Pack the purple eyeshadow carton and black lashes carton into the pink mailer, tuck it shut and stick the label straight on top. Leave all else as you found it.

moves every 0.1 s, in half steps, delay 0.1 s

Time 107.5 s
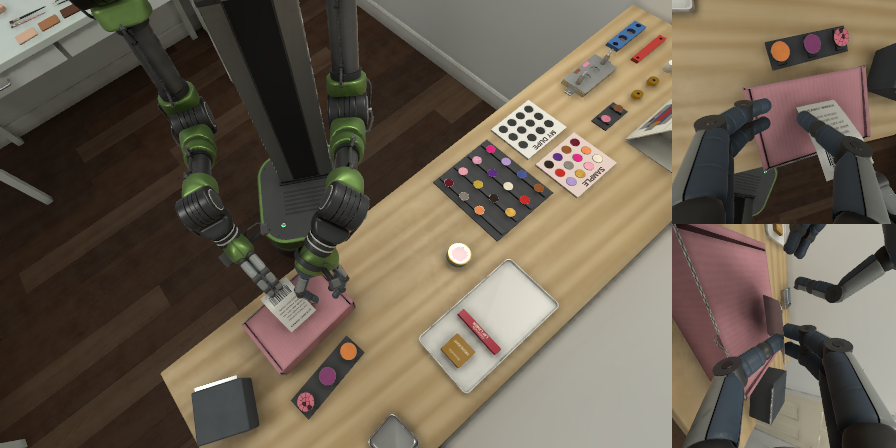C566 R443695297563534431523406475000t500492645i512507647m488505647e383684410 L472696294502592460411483457028t500523645i512478646m488478647e487678404

R513504487
R506502494
hold
hold
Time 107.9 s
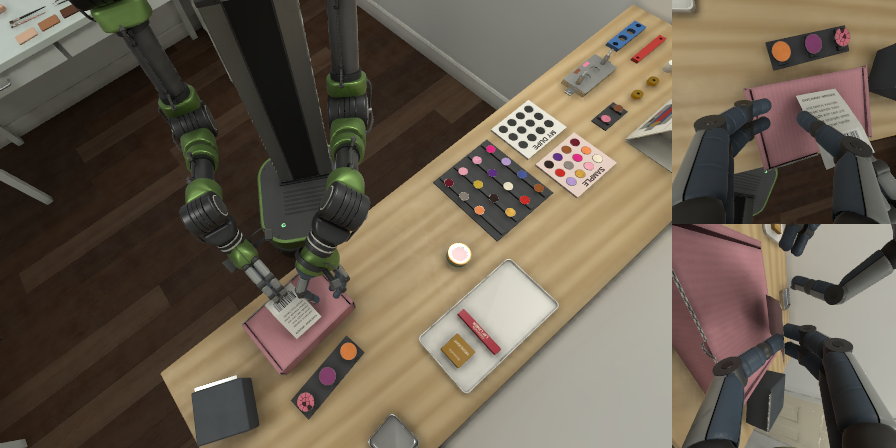C566 R445696294563534431523406475000t500492645i512507647m488505647e384683407 L472696294502592460411483457028t500523645i512478646m488478647e487678404

L498498501
hold
hold
R499516503500496500500 L473504477
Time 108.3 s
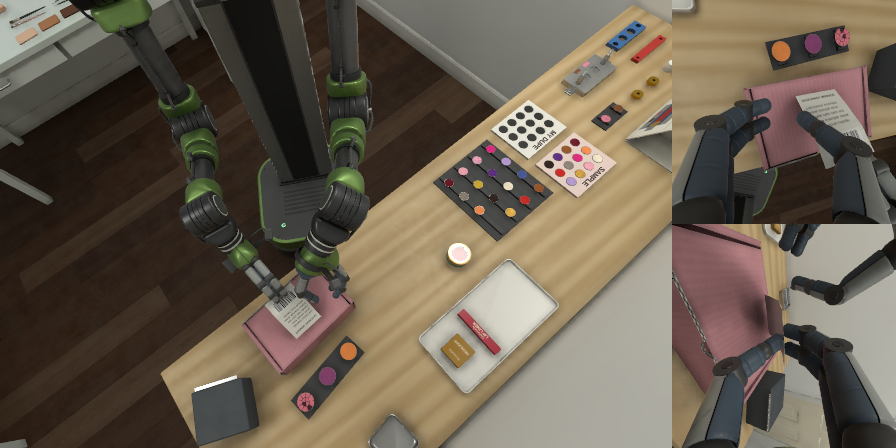C566 R445696294563534431523406475000t500492645i512507647m488505647e384683407 L472696294502592460411483457028t500523645i512478646m488478647e487678404

R497532502500494500500 L446508451
R495542503500494500500 L428516434
R493542504500496500500 L425524434
R494538506 L434536444
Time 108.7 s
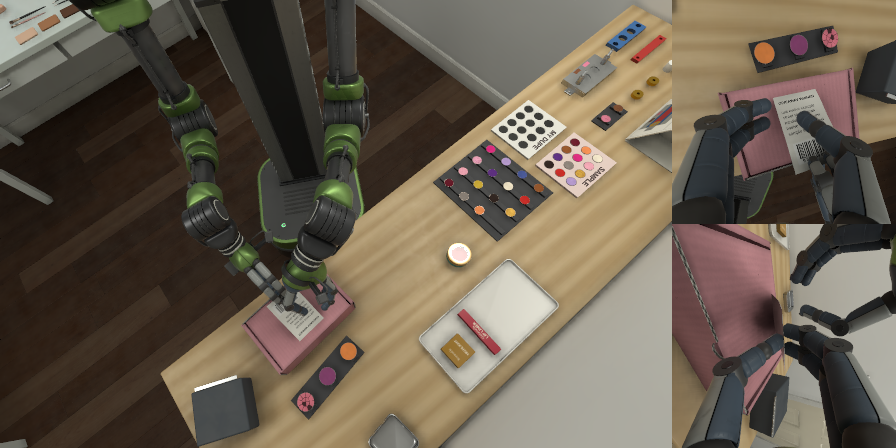C566 R445701294565534433524406475000t500492645i512507647m488505647e384683407 L464698286502592460411483457028t500523645i512478646m488478647e485676399

R496532505 L445542457497500499500
R498520504 L461544472
L472540482
L486534492
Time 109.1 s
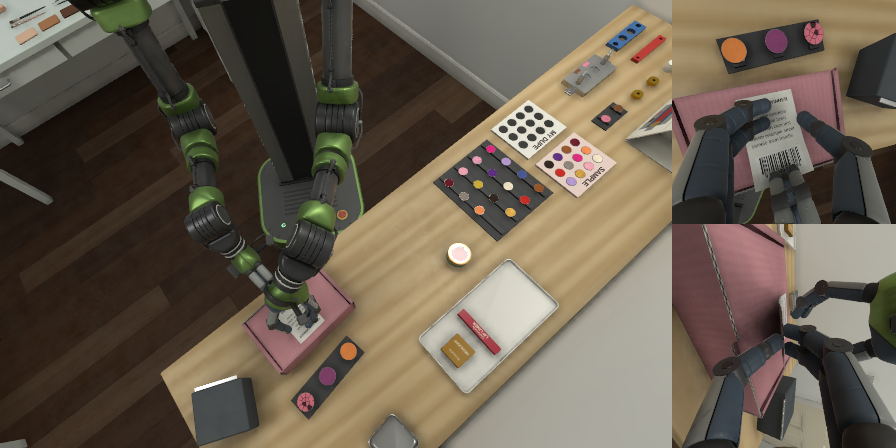C566 R444706295566534433524406476000t500492645i512507647m488505647e383684409 L455705278502592460411483457028t500523645i512478646m488478647e481673393

L493530497
L498520501
hold
hold
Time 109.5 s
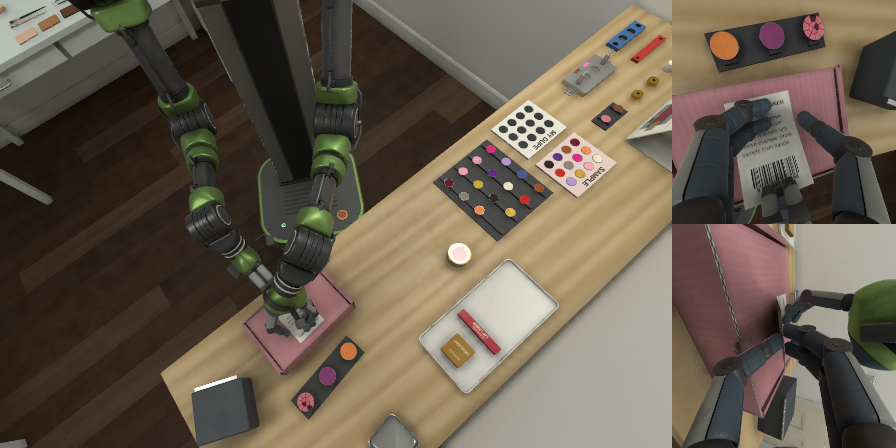C566 R444706295566534433524406476000t500492645i512506646m488505647e383684409 L453709277502591459411483457027t500523645i512478646m488479646e481673392

hold
Rt500504498i500497499m500496498 L499510503
R501496502t500501500i500499500m500498500 L499512503m500498501
R501494502t500499500i500501500m500501500 L499514503
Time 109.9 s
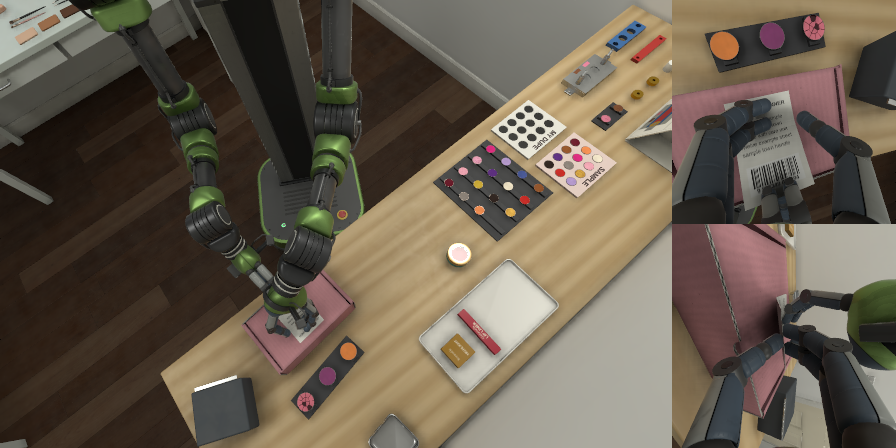C566 R444706295566534433524406476000t500492645i512506647m488505647e383684409 L454709277502591459411483457027t500523645i512478646m488479646e481673392

R501492502t500498500i500502500m500502500
R499492503t500497500i500504500m500504500 Lm500497502
Rt500496500i500505500m500505500
R498496504t500494500i500506500m500508500 Lm500496503
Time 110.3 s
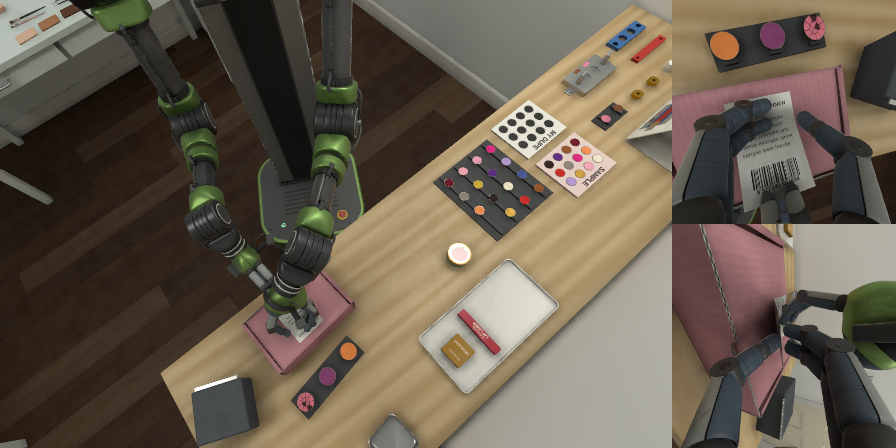C566 R444705295566534433524406476003t500488646i512509647m488508647e383684408 L454709277503591459411483457027t500523645i512478646m488480645e481672392

R496498505t500494499i500505500
Lm500495503
R496500505t500498499 Lm500495504
Lm500494504
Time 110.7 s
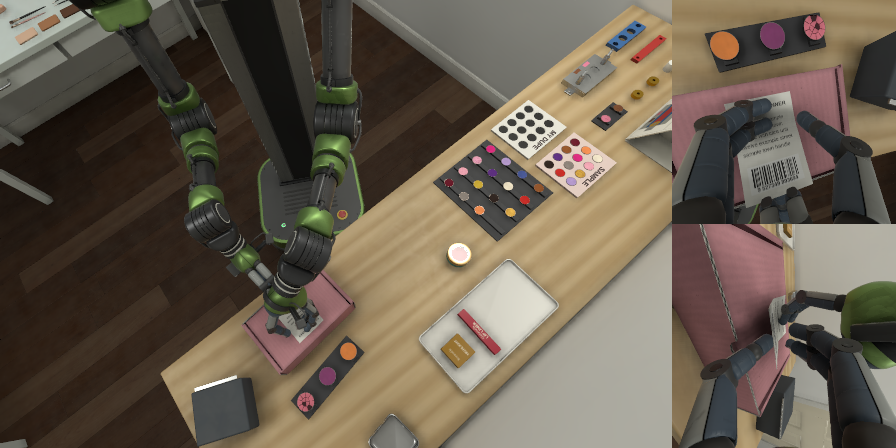C566 R444705295566534433524406476017t500480646i512514647m488515647e383684409 L454709277503591459411483457027t500523645i512478646m488480645e481672392

R494500506t500502499m500500499
Rt500503499 Lm500493504
Rt500504499
R494498506t500505499 Lm500492504
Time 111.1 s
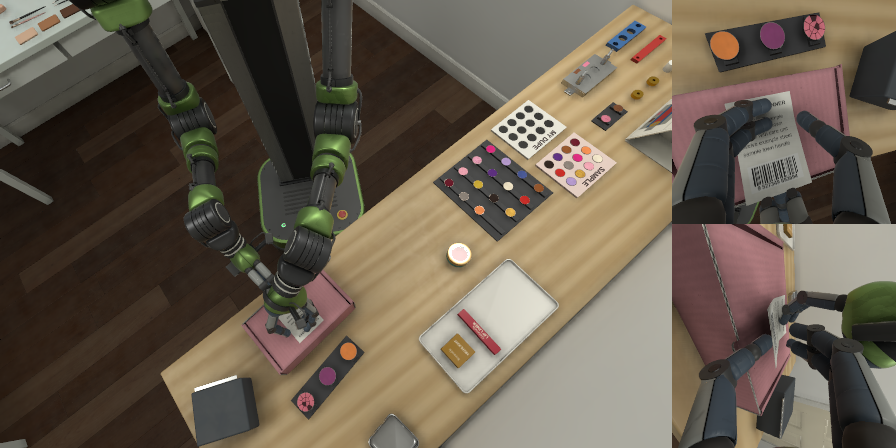C566 R444705296566534433524406476018t500479646i512514647m488515646e383684409 L454709277503591460411483457027t500523645i512478646m488480646e481672392

Rt500505499
R494498506
R494500506t500505498 Lm500491503
R493500507
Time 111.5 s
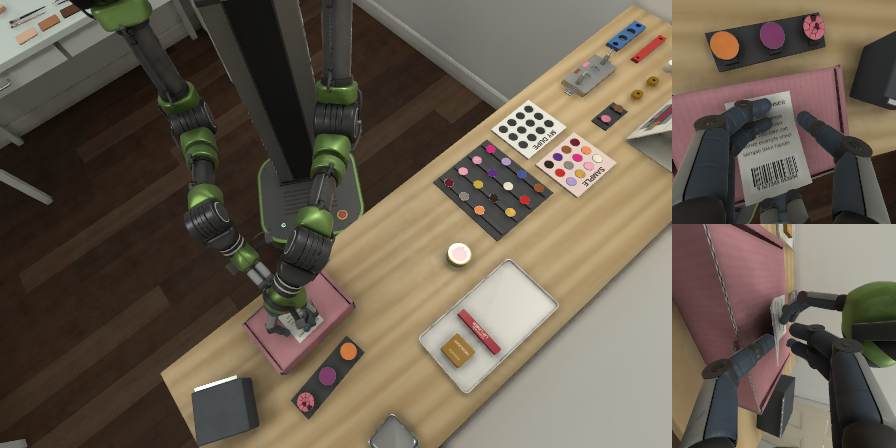C566 R444705296566534433524406476016t500482646i512514647m488515646e383684409 L453709277503591460411483457027t500523645i512478646m488480646e481672392

Rt500505498
Lm500490503
R494498506
hold
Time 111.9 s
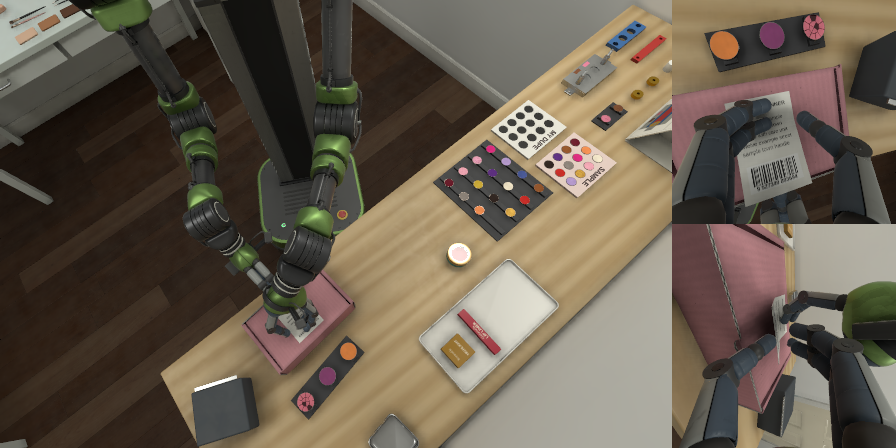C566 R443705296566534433524406476015t500483646i512514647m488515646e383684410 L453709277502591460411483457027t500523645i512478646m488479646e481672392

Rt500504498 Lm500489504
R496498505
hold
Rt500500501 Lm500489504
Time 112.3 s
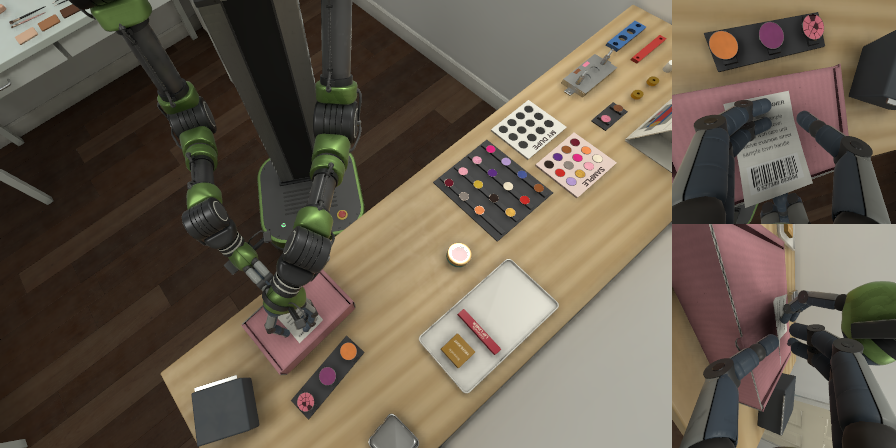C566 R442705297566534433524406476012t500486644i512514647m488515646e383684410 L453709277502591459411483457027t500523645i512478646m488479646e481672392

Rt500498502
Lm500489503
hold
R502500499 Lm500488503
hold
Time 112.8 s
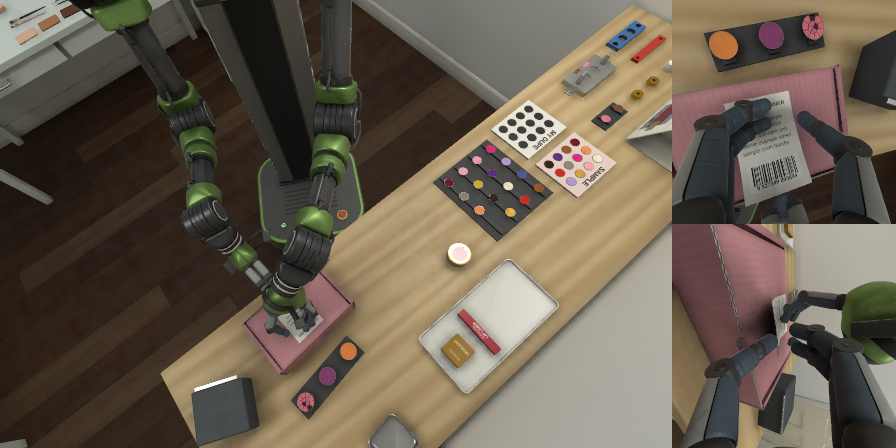C566 R442705297566534433524406476013t500484646i512514647m488515646e382684410 L453709277502591459411483457027t500523645i512478646m488479646e481672392

hold
Lm500487504
R500500500
hold
hold
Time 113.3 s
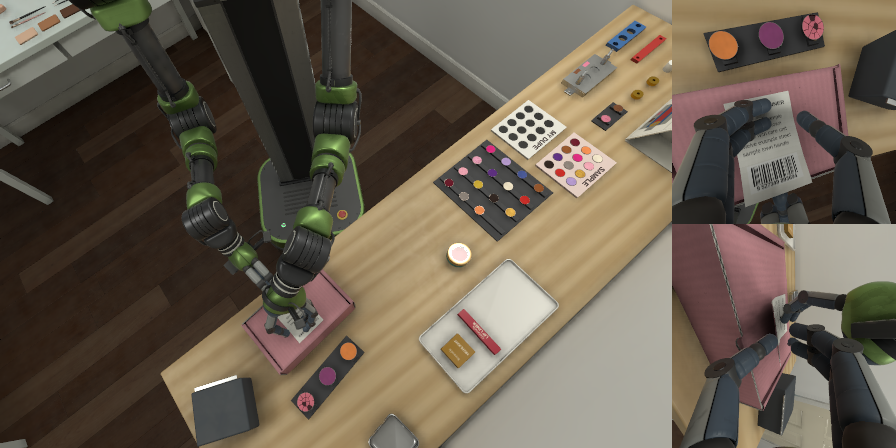C566 R442705297566534433524406476013t500484646i512514647m488515646e383684410 L453709277502591459411483457027t500523645i512478646m488479646e481672392

hold
R499500503 Lm500487504
Lm500486504
R498500504
hold
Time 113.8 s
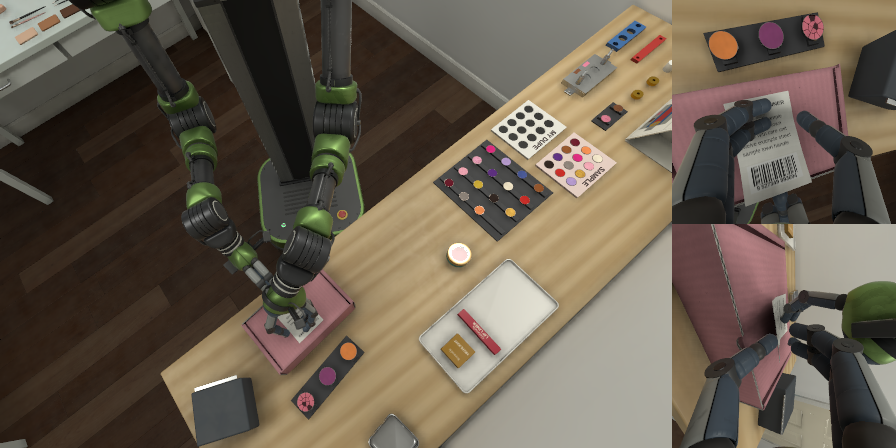C566 R442705297566534433524406476013t500484646i512514647m488515646e383684410 L453709277502591459411483457028t500523645i512478646m488479646e481672392

R498500504
R498500504
R496500505
R496498505 Lm500485504
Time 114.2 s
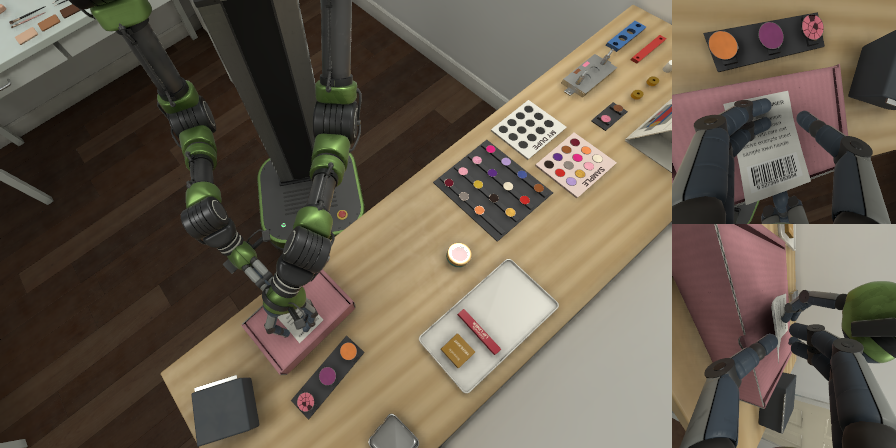C566 R442705297566534433524406476013t500484646i512514647m488515646e382684411 L453709277502591459411483457028t500523645i512478646m488479646e481672392

R496498505
hold
hold
hold
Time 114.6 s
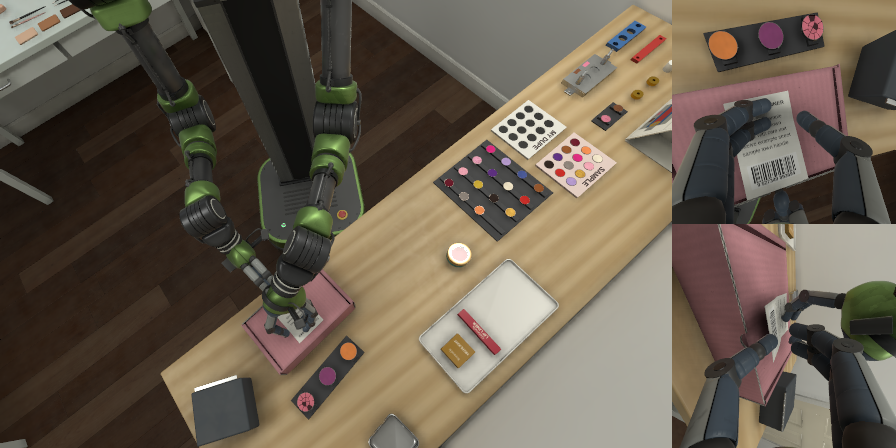C566 R441705298566534433524406476013t500484646i512514647m488515646e382684412 L453709277502591459411483457028t500523645i512478646m488478646e481672392

R482504521507502507500 L505504504
R466512540516504514500 L505492504
R460526546518504517500 L510488496m500485504
R468540539516504514500 L517488489
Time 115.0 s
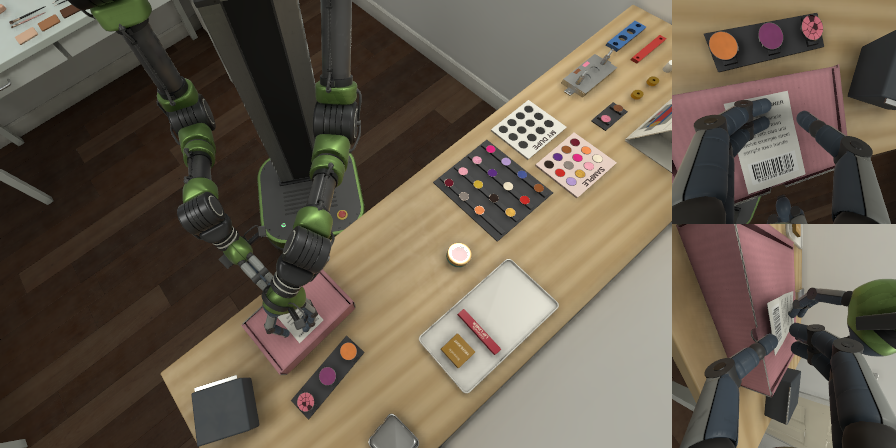C566 R438706302563541434528409471013t500484646i512514647m488515646e381684413 L453708277502591460411483457030t500523645i512478646m488475648e481672392

R485556521 L522494482
R499570506 L523502481m500497500
R508568495501500502500 L518510484m500501499
R512558490 L511518491m500504498
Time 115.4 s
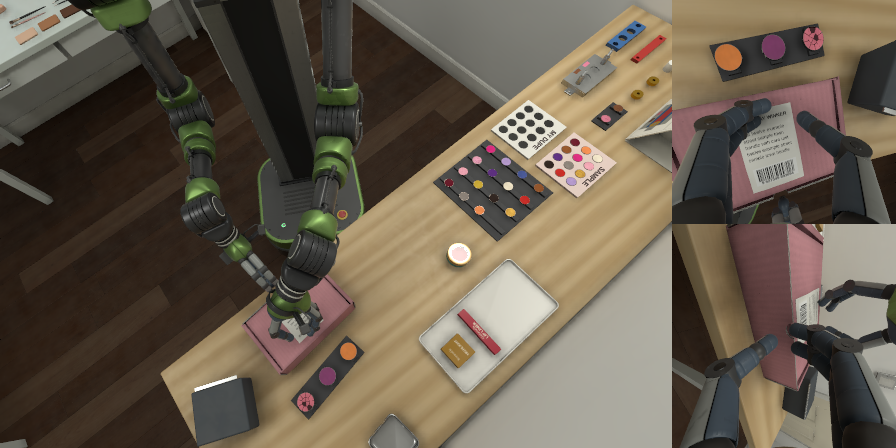C566 R435716305560547436532412466013t500484646i512514647m488515646e380685416 L456707274502591460411483457033t500523645i512478646m488467650e481671390

R509536492 L505518497m500505498
L499516503m500505499
L486514516m500505500
R500502500 L471512530m500505500
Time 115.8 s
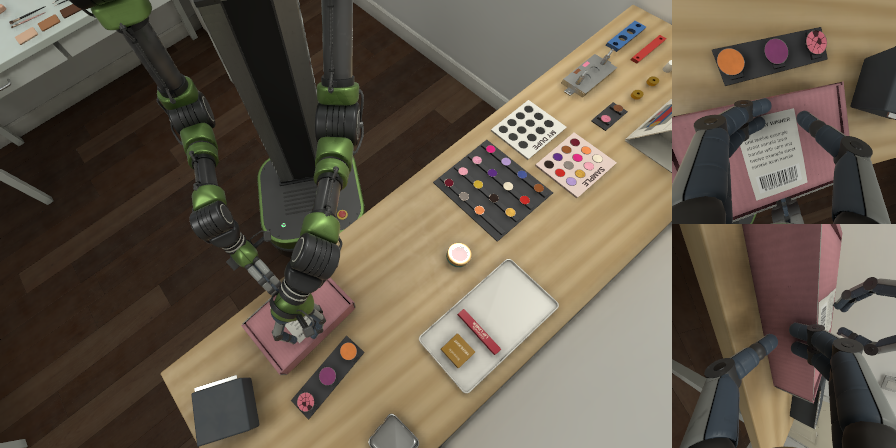C566 R437722304560547436532412466013t500484646i512514647m488515646e381684415 L458708274503591459411484457031t500523645i512478646m488472647e482670389

L460512542m500505500
Rm500500501 L457510548m500503501
L456508551
L456508551
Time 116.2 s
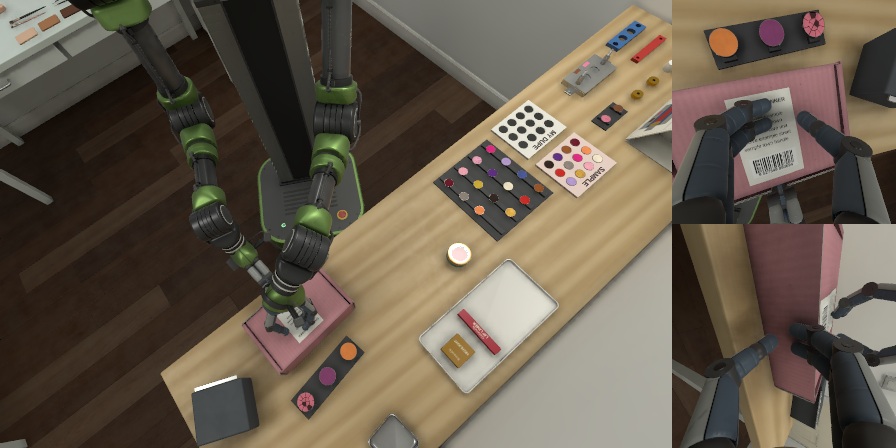C566 R436722303560547436532412466013t500484646i512514646m488514646e381684415 L452709279503591459411483457027t500523645i512478646m488480646e481673393

L458508550
L457506548m500496502
L457506548
Rm500501500 L459506547m500495502
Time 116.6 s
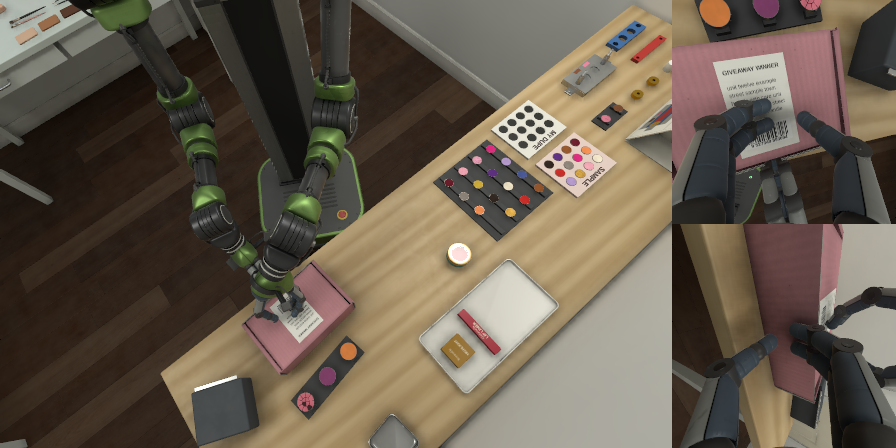C566 R436722304560547436532412466013t500484646i512514647m488514647e381684415 L445709287503591459411483457026t500523645i512478646m488481646e479676399

L470506535m500494502
hold
Lm500493502
hold
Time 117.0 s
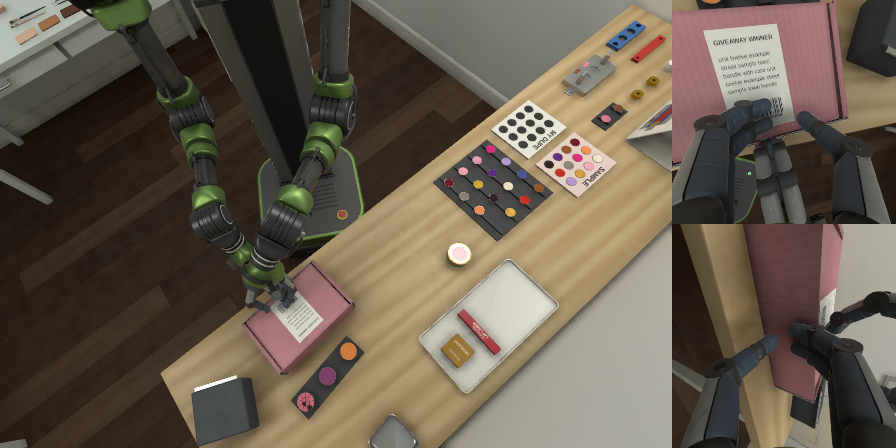C566 R436722304560547436532412466013t500484646i512514647m488514647e381684415 L441709291503591459411483457027t500523645i512478646m488480646e478678403

Lm500493502
Lm500493502
Lm500493502
L500506504m500492502
Rm500501500
R499498503
hold
hold
Lm500492502
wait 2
R473478498t500492500i500509500m500508500 L518478524495502496500t500509501i500491501m500482502
R445456495t500484500i500516500m500516500 L536450546492502491500t500516500i500484500m500472500
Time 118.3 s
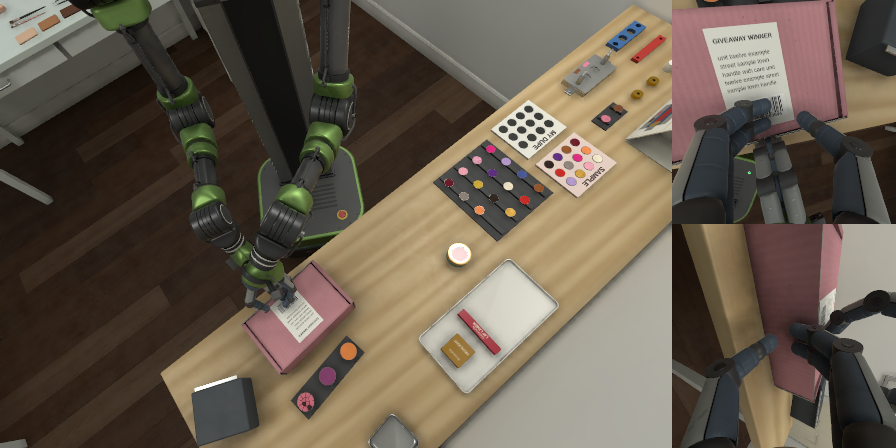C566 R436722304560547436532412466013t500484646i512514647m488515647e381684415 L440709291502591459411483457028t500523645i512478646m488479646e478678403

R425436481m500514500 L554432568486502485500m500472499
R423428468i500509500 L564430580481500481500i500491500m500493499
R425424452 L571440587480500479500m500505500
R428426441 L575446590479500478500m500509500
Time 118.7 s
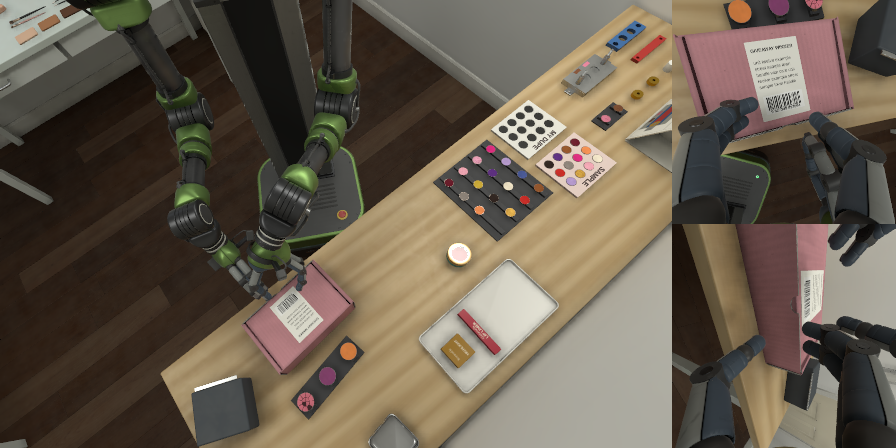C566 R426714301561547436532412466043t500469646i512529647m488529647e380684415 L448701300508588453410486459063t500538645i512463646m488452647e481681413

R427426437 L576448591478500476500
R429426436 L577450593477500474500m500503500
R427426437 L577450593477500474500m500502500
R432428441 L572454589480502475500
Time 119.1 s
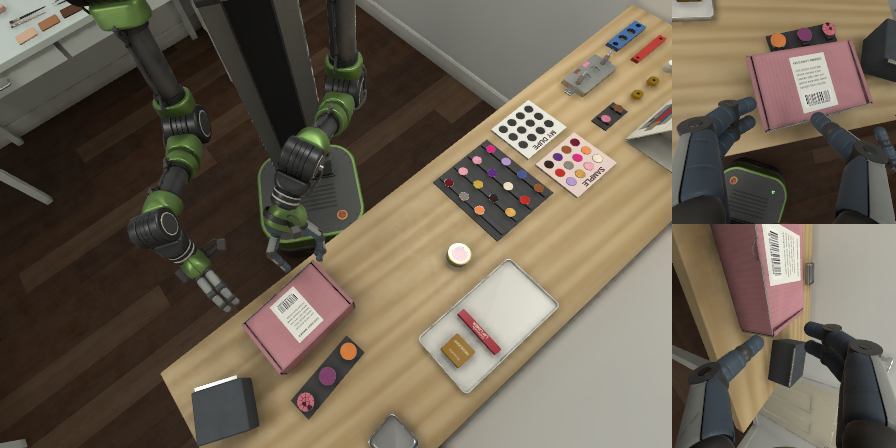C566 R414702291561547436532412466045t500468646i512530647m488530647e380683404 L460692315519580442408493460060t500539645i512462647m488461647e486684430

R450448458 L552466564487500482500
hold
hold
L502498503499500498500
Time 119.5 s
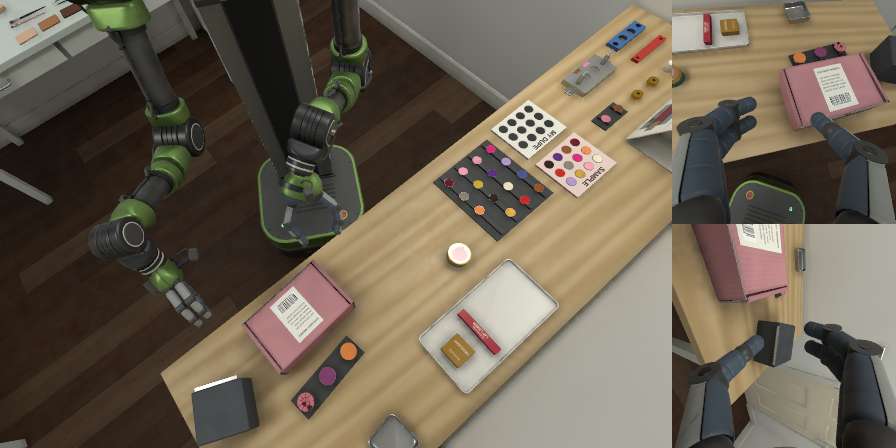C566 R405692283561547436532412466045t500468646i512530647m488530647e378680394 L470685326527571435408499461060t500539645i512462647m488462647e489684444

R500498500
hold
hold
hold
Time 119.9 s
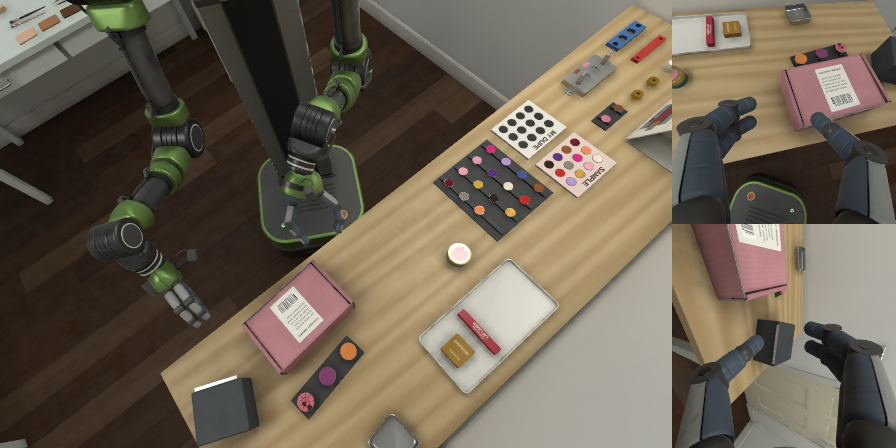C566 R405692282560547436532412466045t500468646i512530647m488530647e378680393 L470685326527571435408500461060t500539645i512462647m488462647e489684444

hold
hold
hold
hold
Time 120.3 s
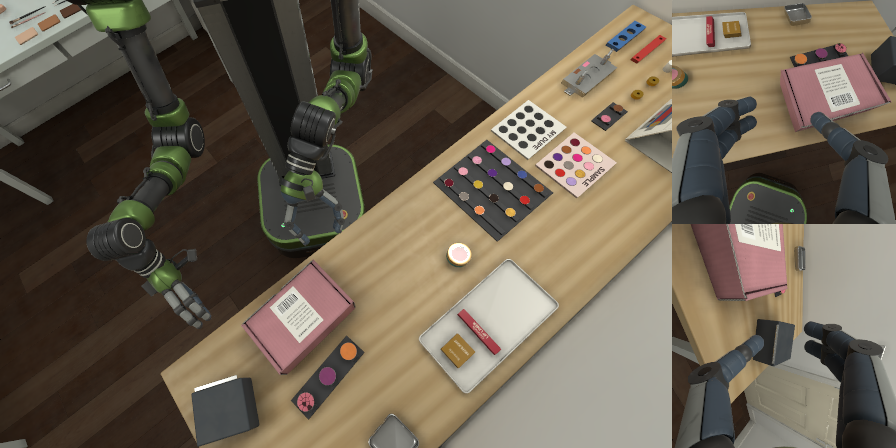C566 R405692282560547436532412466045t500468646i512530647m488530647e378680393 L470685326527571435408500461060t500539645i512462647m488462647e489684444

hold
hold
hold
hold
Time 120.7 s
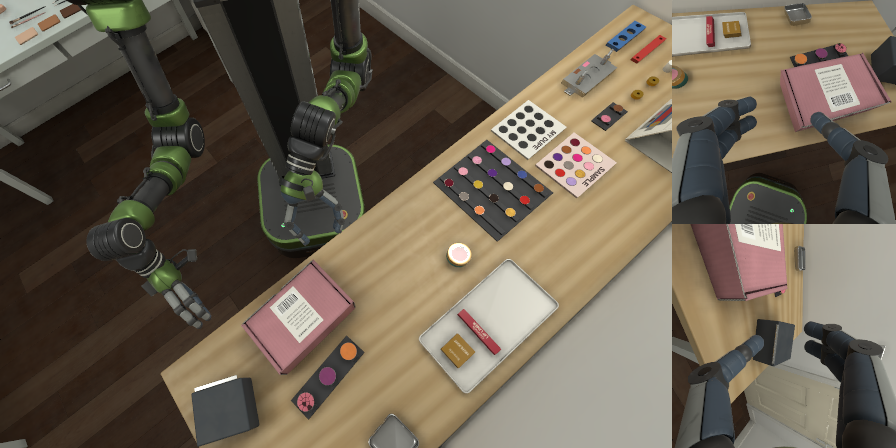C566 R405692282560547436532412466045t500468646i512530647m488530647e378680393 L470685326527571435408500461060t500539645i512462647m488462647e489684444

done
